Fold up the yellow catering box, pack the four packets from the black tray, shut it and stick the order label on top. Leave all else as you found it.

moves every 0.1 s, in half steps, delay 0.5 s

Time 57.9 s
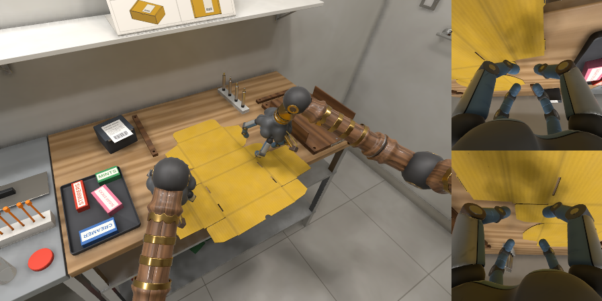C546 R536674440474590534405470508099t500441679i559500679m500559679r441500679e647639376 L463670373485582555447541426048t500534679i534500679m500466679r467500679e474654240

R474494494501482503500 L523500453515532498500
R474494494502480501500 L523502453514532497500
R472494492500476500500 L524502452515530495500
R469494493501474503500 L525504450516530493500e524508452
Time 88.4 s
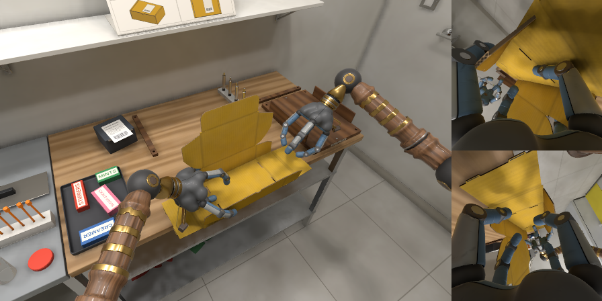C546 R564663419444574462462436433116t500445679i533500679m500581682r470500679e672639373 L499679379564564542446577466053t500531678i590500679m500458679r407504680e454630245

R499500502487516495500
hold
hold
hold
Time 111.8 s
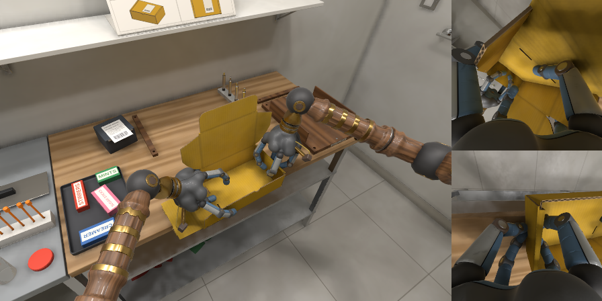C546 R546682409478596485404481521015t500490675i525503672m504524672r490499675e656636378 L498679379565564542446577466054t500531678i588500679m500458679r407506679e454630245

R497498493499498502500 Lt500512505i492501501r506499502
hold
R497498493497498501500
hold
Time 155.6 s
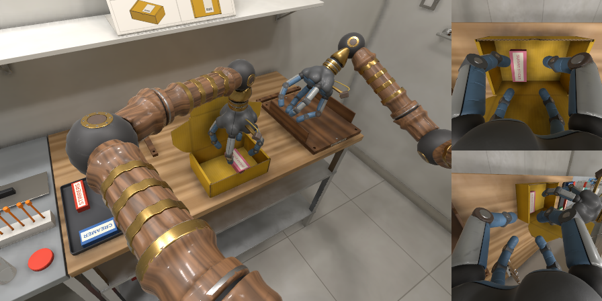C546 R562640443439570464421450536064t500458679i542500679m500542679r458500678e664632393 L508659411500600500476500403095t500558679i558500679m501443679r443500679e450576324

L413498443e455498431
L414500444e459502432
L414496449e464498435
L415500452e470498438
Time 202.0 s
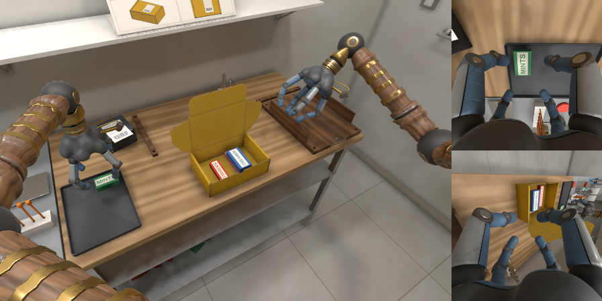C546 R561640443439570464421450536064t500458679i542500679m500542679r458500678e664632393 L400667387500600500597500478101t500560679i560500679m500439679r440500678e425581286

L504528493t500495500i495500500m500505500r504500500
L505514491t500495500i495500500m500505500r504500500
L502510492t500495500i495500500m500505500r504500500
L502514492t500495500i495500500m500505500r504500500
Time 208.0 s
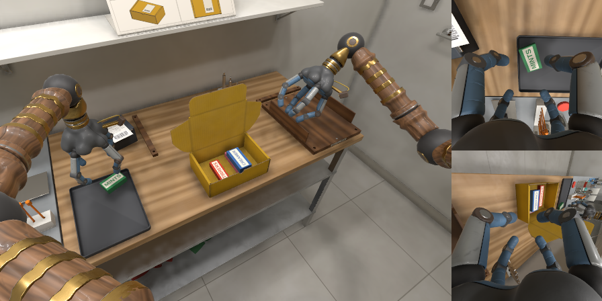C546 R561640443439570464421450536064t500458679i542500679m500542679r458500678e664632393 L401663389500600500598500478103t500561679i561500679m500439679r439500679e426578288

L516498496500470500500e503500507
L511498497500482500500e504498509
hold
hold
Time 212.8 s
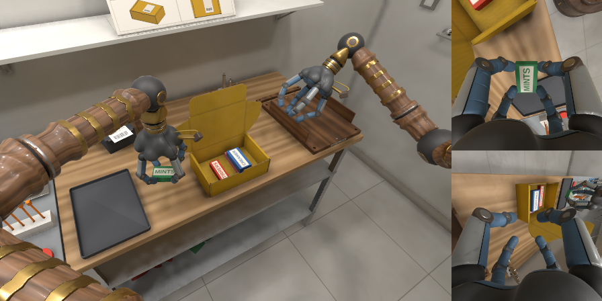C546 R561640443439570464421450536064t500458679i542500679m500542679r458500678e664632393 L460657382500600500570500429066t500543678i544499678m501457678r457501678e424573286

L547498523500534500500
L544498524500534500500
L543500526500536500500i488508496m493511496r511494496e525500540
L543500526503536499500
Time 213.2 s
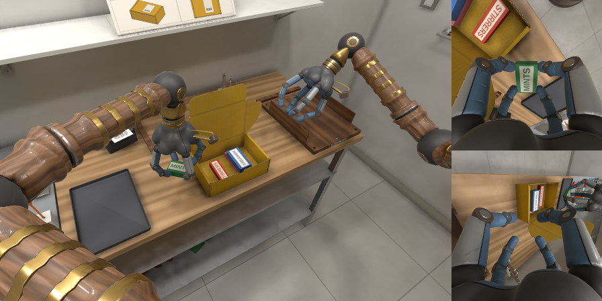C546 R561640443439570464421450536064t500458679i542500679m500542679r458500678e664632393 L471656387500600500549500413066t500543678i544499678m501457678r457501678e428572294

L541502525503538499500
L540504524500538500500
L540504526500536500500
L540506526502534501500e530506539
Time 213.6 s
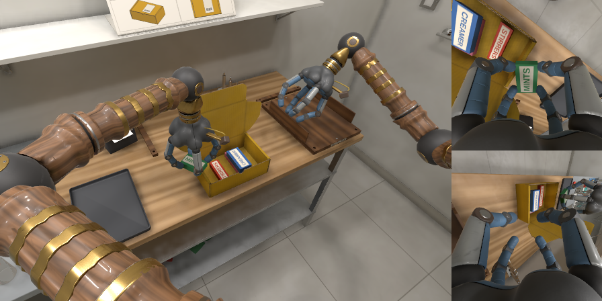C546 R561640443439570464421450536064t500458679i542500679m500542679r458500678e664632393 L482657394500600499521499402066t500543678i544499678m501457678r457501678e433573303

L535510523502528501500e530506536
L531516518500522500500e525510529
L523538512501512498500m492511496r511493496e522524525
L516556508
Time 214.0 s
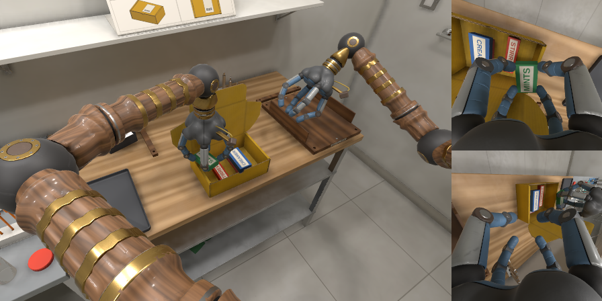C546 R562640443439570464421450536064t500458679i542500679m500542679r458500678e664632393 L490657400500600500496500400066t500543678i544499678m501457678r457501678e439574311

L510562503
L504560500
L501544498502500501500
L501526498
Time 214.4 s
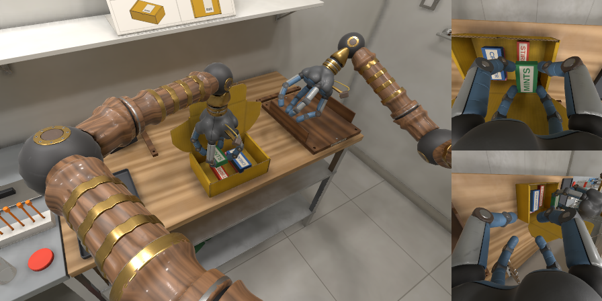C546 R562640443439570464421450536064t500458679i542500679m500542679r458500678e664632393 L498663405500600500476500403066t500543678i544499678m501457678r457501678e444577317

L499510497
hold
hold
hold
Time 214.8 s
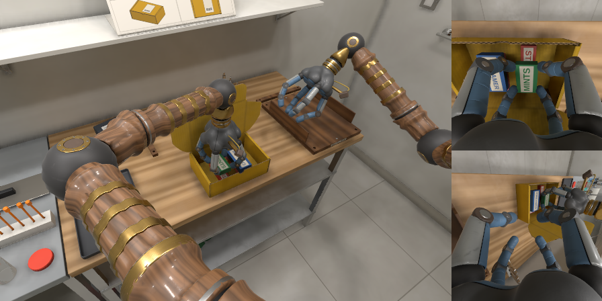C546 R561640443439570464421450536064t500458679i542500679m500542679r458500678e664632393 L500674406500600500476500403066t500543678i544499678m501457678r457501678e446584318

Lt500496498i495504498m496505498r506496498
L499502497t500499500i499500500m500500501r500500501
Lt500501500i501500500m500499500r499500500
L500494496t500502500i501501500m499498500r498500500e505492508
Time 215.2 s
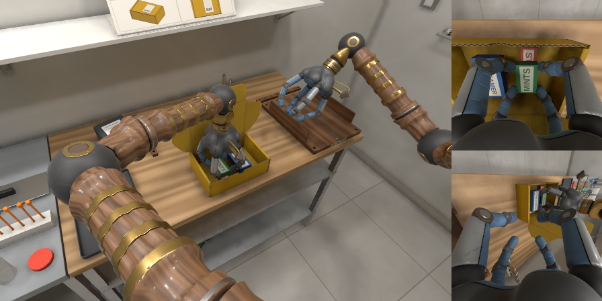C546 R562640443439570464421450536064t500458679i542500679m500542679r458500678e664632393 L500676406500600500476500403066t500543678i543499678m500457678r457501678e446585318

L500466496t500502500i502501500m499498500r498499500e501478505
L499434495t500503500i502501500m499497500r497499500e494464499
L486422485504500493500t500509500i510501500m499490500r490498500e475470476
L471424471507500488500t500512501i512502501m499488500r489498500e457482451
L452434460510500483500t500508500i509501501m499491500e442492426
L444448453512500477500t500503500i503501501m500496500r496500500e438508409
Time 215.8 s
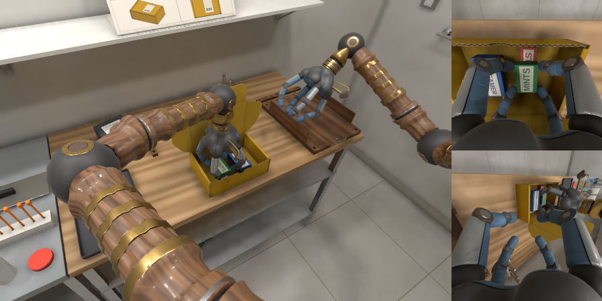C546 R561640443439570464421450536064t500458679i542500679m500542679r458500678e664632393 L500674406500600500476500403071t500546678i546498678m501455679r455502679e446583318

L439456454513500475500e439516399
L438460456513500475500
L434466454514500473500
L429470451516500473500e462544389
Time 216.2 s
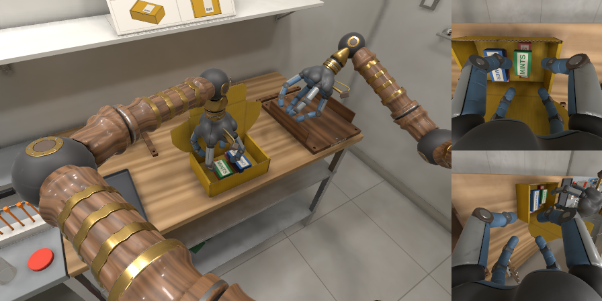C546 R562640443439570464421450536064t500458679i542500679m500542679r458500678e664632393 L494658401507600506476507403092t500556679i556500679m500444679r445500679e436577307

L426480449517500471500e472554388
L430488454516500473500e484560402
L456496472510500483500
hold
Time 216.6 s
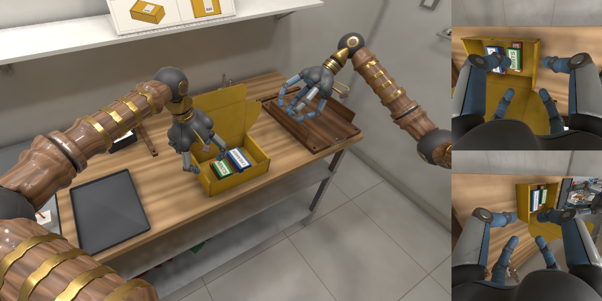C546 R561640443439570464421450536064t500458679i542500679m500542679r458500678e664632393 L481649392526595516479521405093t500556679i556500679m500444679r444500679e424582284

L503500499
hold
R498498499t500502500i498500500m500498500r502500500 L498498499501500498500t500498500i497500500m500503500r503500500
R487494506497500505500t500504500i496500500m500495500r504500500 L481492500507500488500t500492500i491500500m500508500r508500500
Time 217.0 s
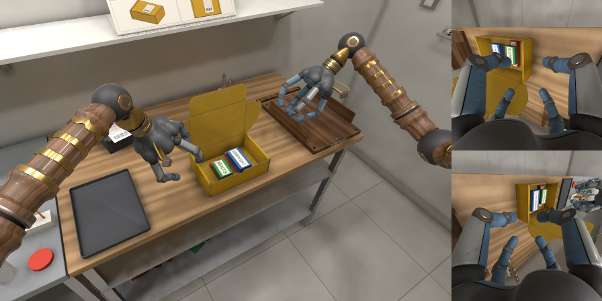C546 R561640442439571464421450536064t500458679i542500679m500542679r458500678e664632393 L468646383543586527484536408093t500556679i556500679m500444679r444500679e420592262

R474492517493500512500t500504500i496500500 L464486506512500479500t500489500i488500500m500512500r512500500
R466494522492500514500t500504500i495500500m500495500r504500500 L458484512515500474500t500489500i488500500m500512500r512500500
R466494522492500514500t500504500i495500500m500495500r504500500 L461486519515500474500t500489500i487500500m500512500r512500500
R468494523492500514500r504500500 L470486524515500474500t500489500i488500500m500512500r512500500e514542511
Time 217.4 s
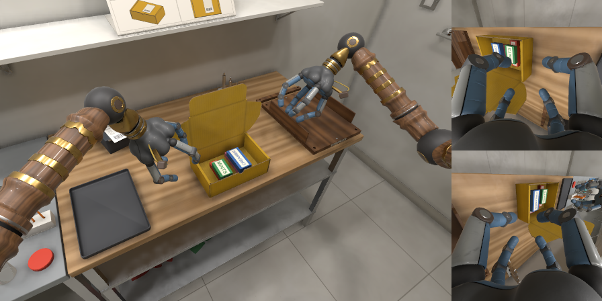C546 R561640443439570464421450536062t500459679i541500679m500541679r459500678e664632393 L468645384544586527484537408091t500555679i555500679m500445679r445500679e420593262

R468494523492500514500i498500499m500498499r502500499 L477484531515500474500t500494500i494500500m500505500r505500500e515538521
R469492521494500515500t500505498i492500497m500491497r508500497 L478484536515500474500t500496501i496500500m500505500r505500500e519538530
R469492521492502514500t500501500i499500500m500499500r501500500 L476484540515500474500t500499500i496500499m500503499r503500499e521536538
R468492523492502514500t500503499i495500499m500494499r505500499 L479484543515498474500t500495498i491500497m500508497r508500497e522532546
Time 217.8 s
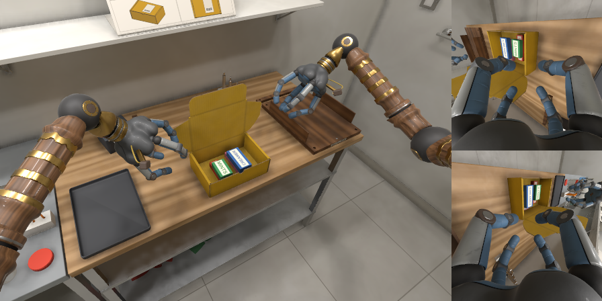C546 R554639448433562459426445539053t500464679i536500679m500536679r463500678e658631395 L460642387557574534491547412066t500543679i542500679m500457679r457500679e422603259

R470494519492500514500t500498501i503500502m500504502r497500502 L482486543515498474500t500498499i498500499m500502499r502500499e522528548
R484496511497500510500r498500501 L491490527509500485500t500496499i496500499m500504499r504500499e516516535
Rt500498501 Lt500501502i504500502m500498502r498500502
Rr499500501 Lt500499500i499500500m500501500r501500500
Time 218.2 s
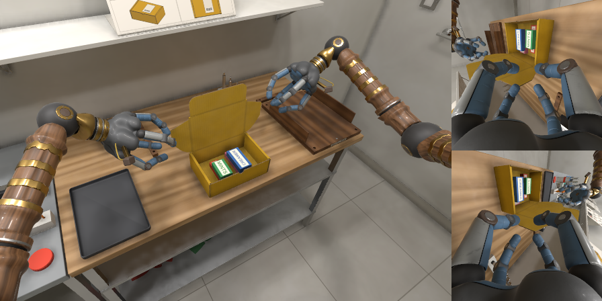C546 R546637453426551455433440543043t500468678i531500677m500530678r468500677e651629398 L454638397572555542503559419051t500536679i534500679m500465679r465500679e425610264

Lt500501501i504500501m500498501r498500501
hold
R498500499
L500500500
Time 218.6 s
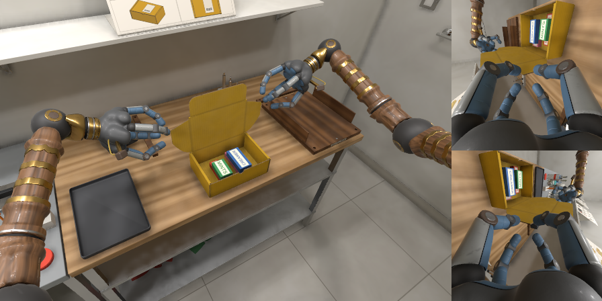C546 R542636456424545454436437544047t500467678i533500679m500533679r466500678e646628399 L453636402577545545509562422044t500532678i530500678m500468678r468500678e428614270

R498500499 L500498500
hold
hold
hold
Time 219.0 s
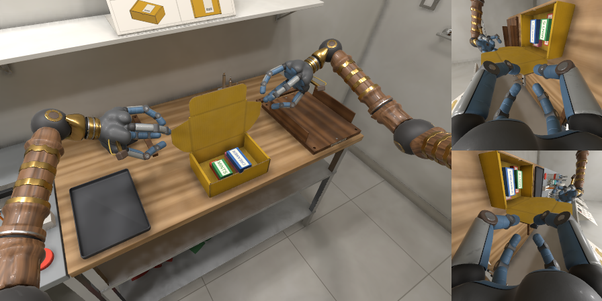C546 R542636456424545454436437544048t500466679i533500679m500533679r466500679e647628399 L453636402577546545509562422047t500533679i534500679m500467678r467500678e428614270

Le507508511
Le519528516
Le526540523
Le528540524
Le528536524
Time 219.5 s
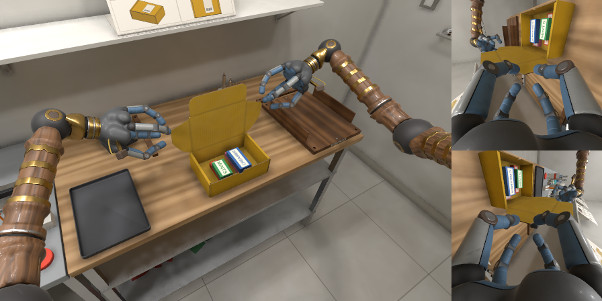C546 R542637456424545454436437544048t500466679i533500679m500533679r466500679e646628399 L452636402577546545509562422047t500533679i534500679m500467679r467500678e428614270

Le529534526
Le530534527
Le527528525
hold
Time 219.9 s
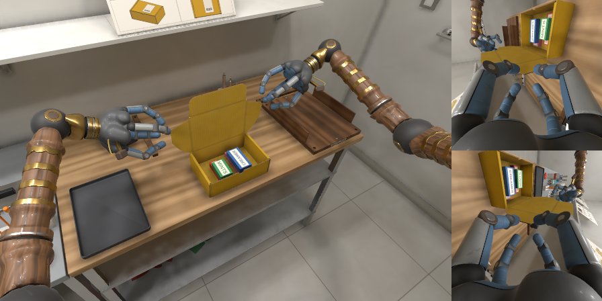C546 R542637456424545454436437544048t500466679i533500679m500533679r466500679e646628399 L452636402577546545509562422047t500533679i534500679m500467679r467500678e433621272

hold
hold
R474512482t500502500i497500500m500497500r503500500 L526514515t500497500i497500500m500502500r502500500
R450526470t500505500i495500500m500495500r505500500 L547528530t500495500i495500500m500504500r504500500
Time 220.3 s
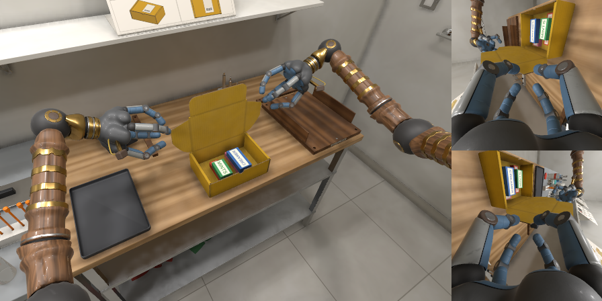C546 R542637456424545454436437544048t500466679i533500679m500533679r466500679e646628399 L452636402577546545509562422047t500533679i534500679m500467679r467500678e438629276

R450528470i495500500m500494500r506500500 L550528530t500495500i495500500
R467520478t500505500i495500500m500494500r506500500e486508496 L534518518t500495500i495500500m500504500r504500500
R483508485t500505500i495500500m500494500r506500500 L519508507t500495500i495500500m500504500r504500500
Rt500505500i495500500m500494500r506500500 L507500500t500495500i495500500m500504500r504500500
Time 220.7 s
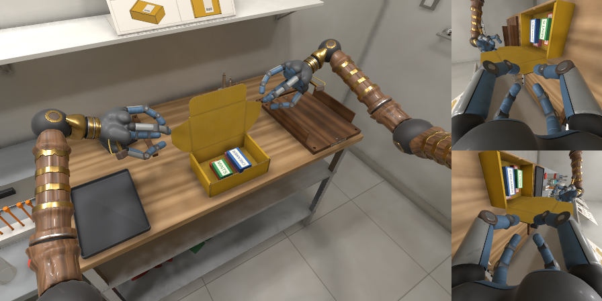C546 R542637456424545454436437544048t500466679i533500679m500533679r466500679e645629399 L453636402576546545509562422047t500533679i534500679m500467679r467500678e440630277

Rt500505500i494500500m500494500r506500500 Lt500495500i494500500m500505500r505500500
Rt500505500i494500500m500494500r506500500 Lt500495500i494500500m500505500r505500500
Rt500505500i494500499m500494499r506500499 Lt500494500i494500500m500505500r505500500
Rt500505500i494500499m500494499r506500499 Lt500494500i494500500m500505500r505500500
